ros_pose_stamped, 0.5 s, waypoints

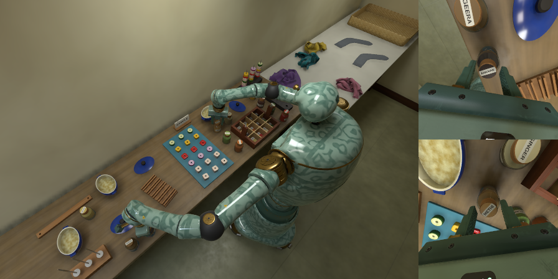R 531 66 941, 0 0 -100, -76 -65 0, 48. L 304 718 938, -2 0 -100, 87 -49 -2, 48. Base. Camera -43 697 1958, 41 -41 -82, -68 -73 2
right_pose: {position: {x: 0.5308, y: 0.0663, z: 0.9413}, orientation: {x: -0.909, y: 0.417, z: 0.002, w: 0.000}}
right_gripper: {position: 0.0476}
left_pose: {position: {x: 0.3035, y: 0.7175, z: 0.9381}, orientation: {x: -0.864, y: -0.503, z: 0.005, w: 0.006}}
left_gripper: {position: 0.0483}
base: {forward: 0.0000, left: 0.0000, turn_left: 0.000}

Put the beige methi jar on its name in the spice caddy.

right_pose: {position: {x: 0.5309, y: 0.0664, z: 0.9393}, orientation: {x: -0.909, y: 0.417, z: 0.001, w: 0.001}}
right_gripper: {position: 0.0076}
left_pose: {position: {x: 0.3033, y: 0.7174, z: 0.9384}, orientation: {x: -0.864, y: -0.503, z: 0.005, w: 0.006}}
